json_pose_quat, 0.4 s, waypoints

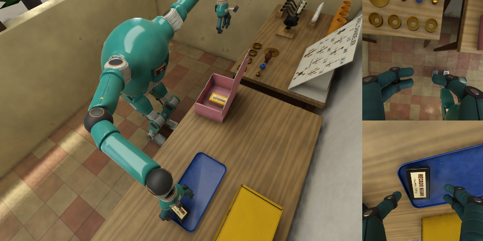R 624 -558 54, 21 -4 -98, 21 98 0, 86, tips 0 -52 145, 12 51 146, -12 51 147. L 367 357 173, 17 0 -99, 1 -100 0, 32, tips 0 25 130, 12 -24 130, -12 -24 130. Base. Camera 715 -604 785, -32 43 -84, 85 52 -6
{"right": {"position": [0.624, -0.558, 0.054], "rotation": [0.106, 0.106, 0.989, -0.011], "gripper": 0.086, "thumb": [0.000, -0.052, 0.145], "index": [0.012, 0.051, 0.146], "middle": [-0.012, 0.051, 0.147]}, "left": {"position": [0.367, 0.357, 0.173], "rotation": [0.001, -0.996, -0.004, -0.084], "gripper": 0.032, "thumb": [0.000, 0.025, 0.130], "index": [0.012, -0.024, 0.130], "middle": [-0.012, -0.024, 0.130]}, "base": [0.000, 0.000, 0.000]}

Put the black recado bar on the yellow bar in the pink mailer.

{"right": {"position": [0.625, -0.554, 0.029], "rotation": [0.106, 0.110, 0.988, -0.011], "gripper": 0.088, "thumb": [0.000, -0.053, 0.145], "index": [0.012, 0.052, 0.146], "middle": [-0.012, 0.052, 0.147]}, "left": {"position": [0.366, 0.357, 0.173]}}
